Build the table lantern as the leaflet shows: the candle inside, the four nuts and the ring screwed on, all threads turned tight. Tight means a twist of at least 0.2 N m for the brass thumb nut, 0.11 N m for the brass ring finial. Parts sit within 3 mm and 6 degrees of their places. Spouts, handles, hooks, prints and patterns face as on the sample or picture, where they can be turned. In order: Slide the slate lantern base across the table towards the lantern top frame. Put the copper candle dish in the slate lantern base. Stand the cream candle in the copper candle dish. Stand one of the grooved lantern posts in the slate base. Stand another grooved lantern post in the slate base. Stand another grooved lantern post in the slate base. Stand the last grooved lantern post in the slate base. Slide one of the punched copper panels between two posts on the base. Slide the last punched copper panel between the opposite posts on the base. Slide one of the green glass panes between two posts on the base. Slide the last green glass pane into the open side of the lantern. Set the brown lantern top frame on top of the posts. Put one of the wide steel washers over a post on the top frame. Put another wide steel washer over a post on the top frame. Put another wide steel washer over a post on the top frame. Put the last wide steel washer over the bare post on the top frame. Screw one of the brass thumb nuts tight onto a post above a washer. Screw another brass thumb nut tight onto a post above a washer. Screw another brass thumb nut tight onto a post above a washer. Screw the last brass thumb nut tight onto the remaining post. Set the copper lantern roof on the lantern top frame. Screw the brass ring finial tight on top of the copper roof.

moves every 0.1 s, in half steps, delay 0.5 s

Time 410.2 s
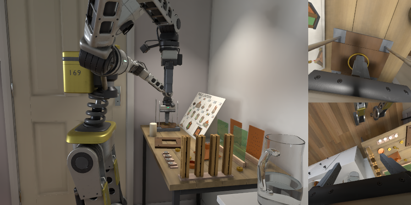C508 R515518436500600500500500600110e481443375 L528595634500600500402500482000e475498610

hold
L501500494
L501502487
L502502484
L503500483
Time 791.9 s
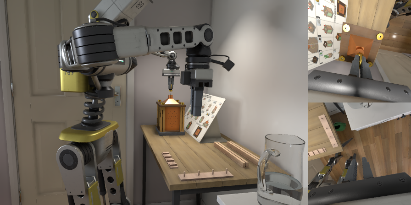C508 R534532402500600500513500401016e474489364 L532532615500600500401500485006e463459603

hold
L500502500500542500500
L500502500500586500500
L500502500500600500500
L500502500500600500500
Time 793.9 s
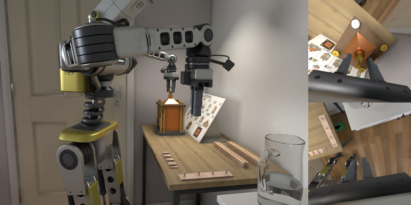C508 R534532402500600500513500401016e474489364 L532536615500600500446500584045e462465606

L500500500500398500500
L500498500500398500500
L500498500500396500500
L500500500500398500500
L500500500500398500500
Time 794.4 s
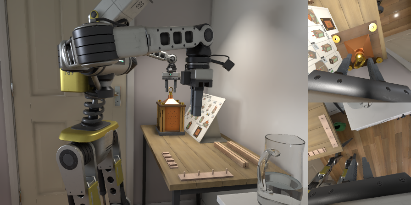C508 R534532402500600500513500401016e474489364 L532536615500600500402500519045e463462604

L500500500502398499500
L500500500502398499500
L500500500500398500500
L500500500500398500500
L500500500499398498500
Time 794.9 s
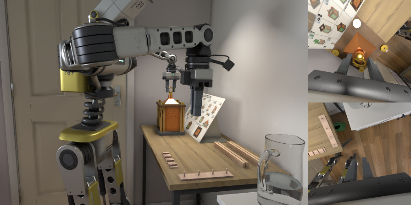C508 R534532402500600500513500401016e474489364 L532536615500600500430500429045e465456602

L500500500499398498500
L500500500500420500500
L502500499500462500500
L500500500
hold
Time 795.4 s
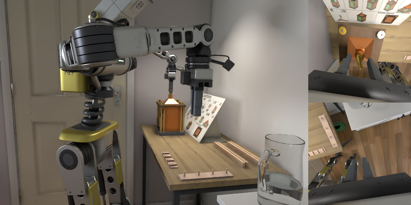C508 R534532402500600500513500401016e474489364 L532536614500600500511500401045e468451599

hold
L500500500500502500460
L500500500500500500460
L500500500500500500469
hold
hold
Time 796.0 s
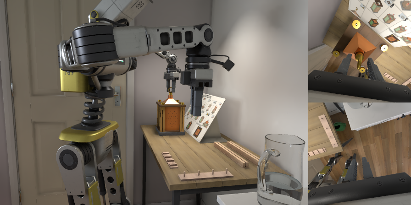C508 R534532402500600500513500401016e474489364 L532536614500600500554500416045e471447596

hold
L500500500500524500500
L500500500500566500500
L500500500500594500500
L500500500500602500500
L500500500500604500500
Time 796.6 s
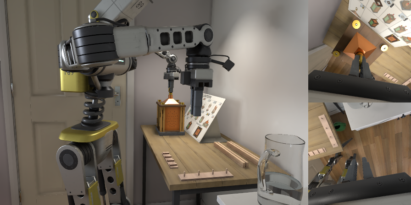C508 R534532402500600500513500401016e474489364 L532536615500600500554500416006e471447596

L500500500500604500500
L500500500500604500500
L500500500500604500500
L500500500500602500500
L500500500500602500500
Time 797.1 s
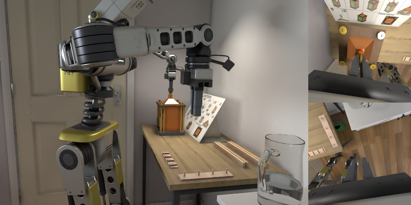C508 R534532402500600500513500401016e474489364 L532536614500600500484500401006e467453600

L500500500500604500500
L500500500500604500500
L500500500500604500500
L500500500500604500500
L500500500500604500500
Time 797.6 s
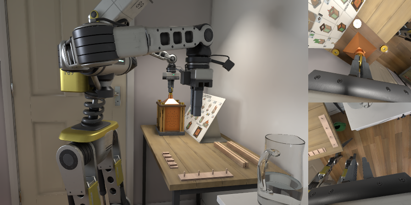C508 R534532402500600500513500401016e474489364 L532536614500600500413500451006e464458603

L500500500500604500500
L500500500500580500500
L500500500500538500500
hold
hold
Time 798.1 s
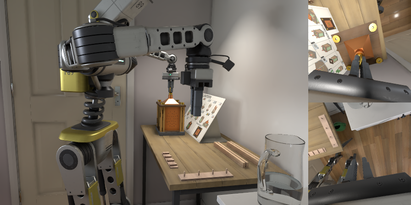C508 R534532402500600500513500401016e474489364 L532536614500600500411500546006e462463605

L500500500500500500539
hold
hold
hold
L500500500500492500500
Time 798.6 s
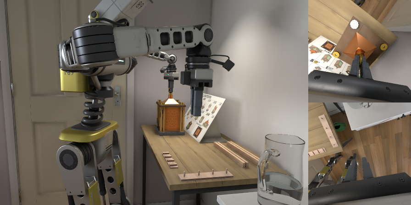C508 R534532402500600500513500401016e474489364 L532536614500600500450500587006e462466606

L500500500500456500500
L500500500500418500500
L500500500500400500500
L500500500500398500500e502488496
L500500500500398500500
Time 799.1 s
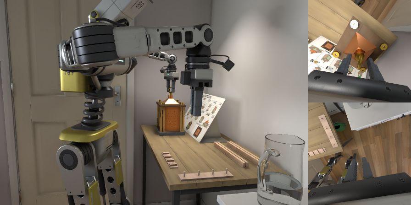C508 R534532402500600500513500401016e474489364 L532536614500600500449500586045e462466606

L500500500500398500500
L500500500500398500500
L500500500500398500500
L500500500502398499500
L500500500502398499500
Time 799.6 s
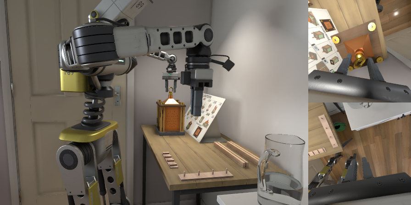C508 R534532402500600500513500401016e474489364 L532536614500600500403500523045e463462605

L500500500500398500500
L500500500499396498500
L500500500500396500500
L500500500500398500500
L500500500500398500500
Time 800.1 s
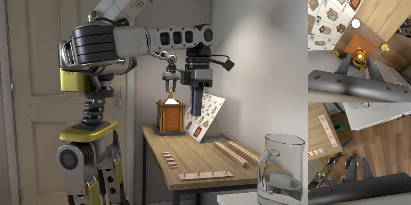C508 R534532402500600500513500401016e474489364 L532536614500600500421500439045e465457602

L500500500500406500500
L501500502500442500500
L500500500500480500500
hold
hold
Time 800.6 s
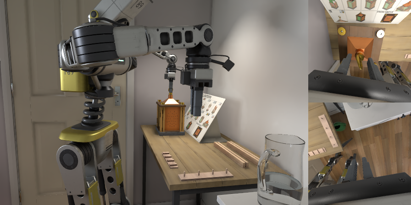C508 R534532402500600500513500401016e474489364 L532536614500600500517500401045e469449598

L500500500500502500460
L500500500500500500460
L500500500500500500460
L500500500500500500487
hold
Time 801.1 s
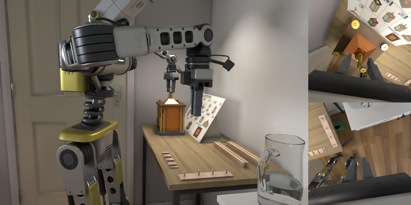C508 R534532402500600500513500401016e474489364 L532536614500600500551500414045e471447596

hold
L500500500500508500500
L500500500500544500500
L500500500500582500500
L500500500500600500500
L500500500500602500500
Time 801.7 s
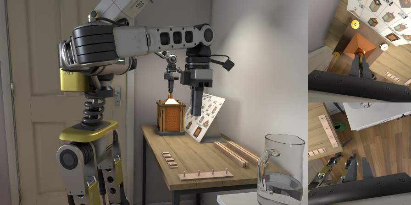C508 R534532402500600500513500401016e474489364 L532536614500600500551500414006e470447596

L500500500500602500500
L500500500500602500500
L500500500500602500500
L500500500500602500500
L500500500500602500500
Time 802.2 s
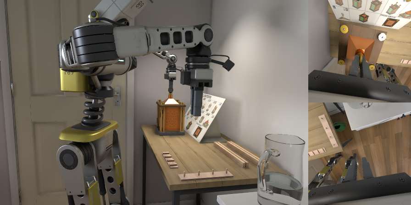C508 R534532402500600500513500401016e474489364 L532536614500600500490500400006e467453600

L500500500500602500500
L500500500500602500500
L500500500500602500500
L500500500500602500500
L500500500500602500500
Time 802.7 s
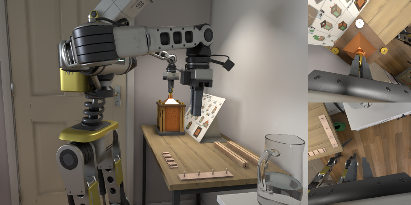C508 R534532402500600500513500401016e474489364 L532536614500600500412500452006e464459603

L500500500500602500500
L500500500500596500500
L500500500500560500500
hold
hold
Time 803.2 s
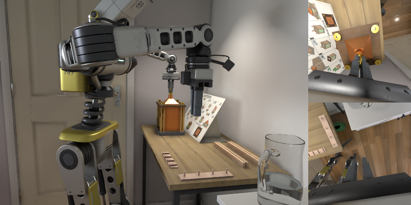C508 R534532402500600500513500401016e474489364 L532536614500600500407500537006e462463605

L500500500500500500500
L500500500500500500539
hold
hold
hold
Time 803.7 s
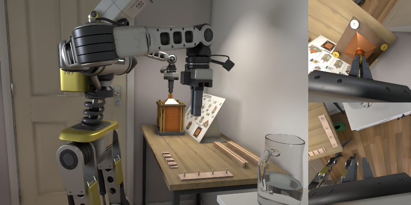C508 R534532402500600500513500401016e474489364 L532536614500600500449500586006e462466606

L500500500500494500500
L500500500500456500500e500500500
L500500500500418500500
L500500500500402500500
L500500500500398500500
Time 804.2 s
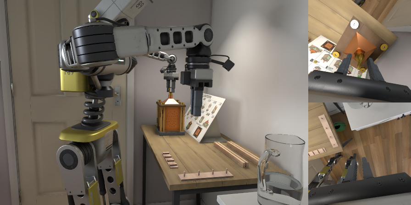C508 R534532402500600500513500401016e474489364 L532536614500600500449500586045e462465606

L500500500500396500500
L500500500500398500500
L502500499499398498500
L500500500500398500500
L500500500500398500500
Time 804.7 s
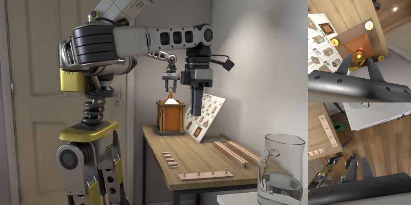C508 R534532402500600500513500401016e474489364 L532536614500600500409500541045e462464605

L500500500500398500500
L500500500500398500500
L500498500500398500500
L500500500500398500500
L500500500500398500500e511482488
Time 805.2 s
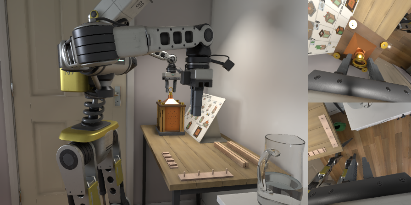C508 R534532402500600500513500401016e474489364 L532537614500600500415500447045e464459603

L500500500500398500500
L500500500500404500500
L500500500500440500500
hold
hold
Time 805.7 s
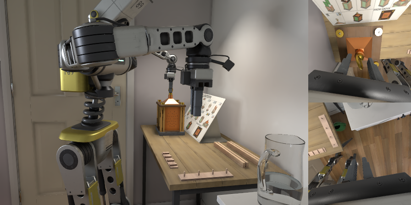C508 R534532402500600500513500401016e474489364 L532536614500600500507500400045e468451599

hold
L500500500500500500460
L500500500500500500460
L500500500500500500460
hold
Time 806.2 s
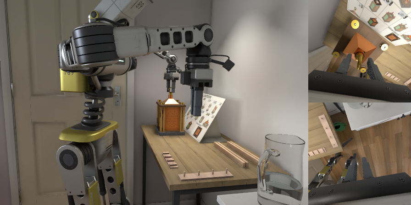C508 R534532402500600500513500401016e474489364 L532536614500600500551500414045e470448597

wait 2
L500500500500524500500
L500500500500566500500
L500500500500594500500
L500500500500602500500
L500500500500602500500
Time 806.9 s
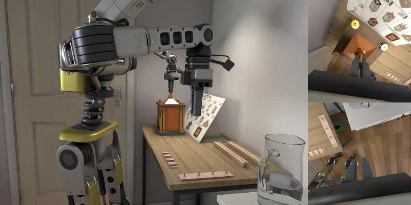C508 R534532402500600500513500401016e474489364 L532536614500600500551500414006e470448597

L500500500500602500500
L500500500500602500500
L500500500500602500500
L500500500500602500500
L500500500500602500500
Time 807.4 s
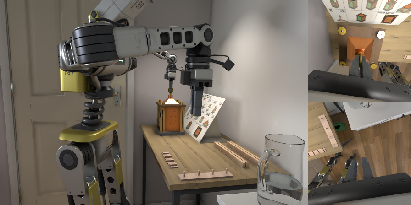C508 R534532402500600500513500401016e474489364 L532536614500600500490500400006e467453600

L500500500500602500500
L500500500500604500500
L500500500500604500500
L500500500500602500500
L500500500500602500500
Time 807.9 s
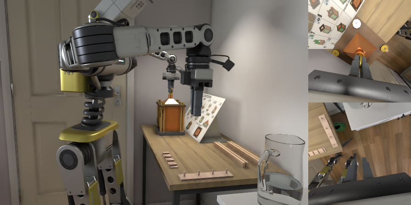C508 R534532402500600500513500401016e474489364 L532537614500600500408500461006e463460604

L500500500500602500500
L500500500500580500500
L500500500500538500500
hold
hold
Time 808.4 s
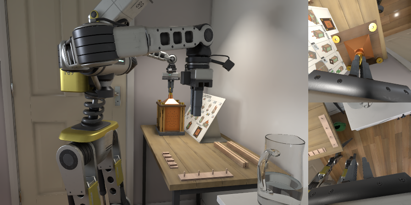C508 R534532402500600500513500401016e474489364 L532537614500600500412500547006e462464605

L500500500500500500539
hold
hold
hold
L500500500500492500500
